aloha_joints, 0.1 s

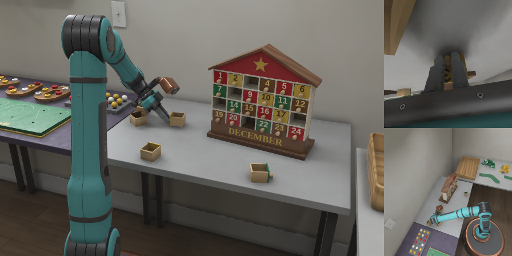R joints -28 11 112 -43 71 119, 675 164 25, 21 -62 -75, 95 32 0, 13. Base. Camera -515 -685 671, 77 47 -43, 52 -85 1
[-0.491, 0.185, 1.958, -0.754, 1.245, 2.073, 0.11, 0.000, 0.000, 0.000]

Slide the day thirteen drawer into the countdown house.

[-0.477, 0.098, 1.999, -0.773, 1.191, 1.947, 0.08, 0.000, 0.000, 0.000]
